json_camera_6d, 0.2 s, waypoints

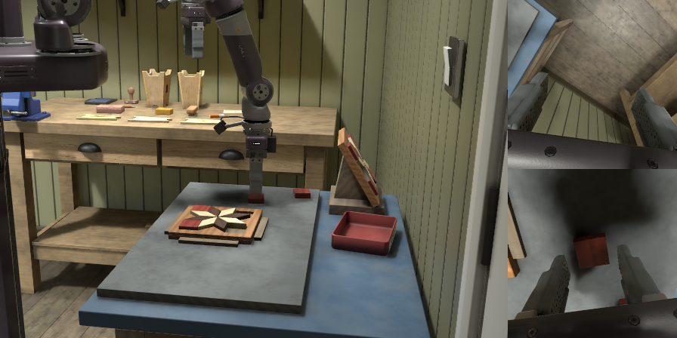R 5 33 1461, -1 96 27, 2 -27 96, 54. L -168 -324 1696, -2 96 27, -32 -26 91, 94. Base. Camera 488, 1 -96 -27
{"right": {"position": [0.005, 0.033, 1.461], "rotation": [-1.000, -0.016, 0.012, 0.016, -0.269, 0.963], "gripper": 0.054}, "left": {"position": [-0.168, -0.324, 1.696], "rotation": [-0.948, 0.072, -0.310, -0.318, -0.263, 0.911], "gripper": 0.094}, "base": [0.000, 0.000, 0.000]}

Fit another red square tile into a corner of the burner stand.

{"right": {"position": [0.005, 0.040, 1.463], "rotation": [-1.000, -0.016, 0.012, 0.016, -0.269, 0.963], "gripper": 0.046}, "left": {"position": [-0.168, -0.324, 1.696], "rotation": [-0.948, 0.071, -0.310, -0.318, -0.263, 0.911], "gripper": 0.094}, "base": [0.000, 0.000, 0.000]}
